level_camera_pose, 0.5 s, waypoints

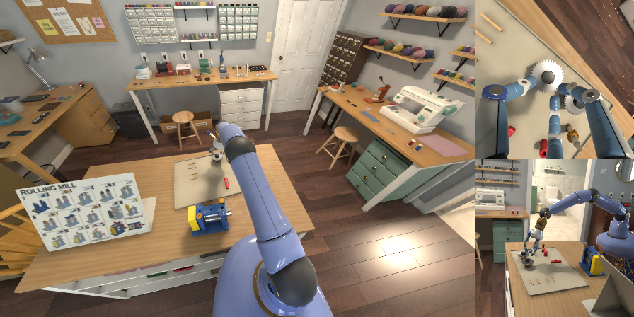R -113 681 728, -17 93 34, 89 -1 46, 31, tips 0 -41 147, 12 7 147, -12 7 146. Base. Camera 784, 0 72 70, 100 0 0
R472670432483593534589499546031t500500500i500500500m500500500 B500500500

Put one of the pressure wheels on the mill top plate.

R470680435483593534589500545030
